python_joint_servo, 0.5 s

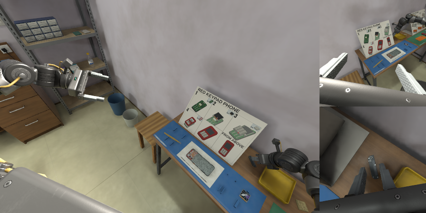R joints 25 25 2 68 -62 -53 -141, 607 -391 49, 40 12 -91, 29 -96 0, 30. L joints 20 82 -14 103 -43 40 -135, 498 415 424, 43 -82 -38, -90 -35 -26, 110. Torso joints 839. Camera 128 27 776, 68 23 -70, 32 -95 0
right.servo_j([0.442, 0.433, 0.026, 1.190, -1.081, -0.928, -2.468])
right.gripper.move(0.030)
left.servo_j([0.352, 1.439, -0.242, 1.791, -0.750, 0.696, -2.348])
left.gripper.move(0.110)
torso.move(0.839)

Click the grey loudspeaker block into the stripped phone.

right.servo_j([0.450, 0.420, 0.027, 1.152, -1.046, -0.924, -2.527])
left.servo_j([0.355, 1.438, -0.243, 1.791, -0.753, 0.696, -2.349])
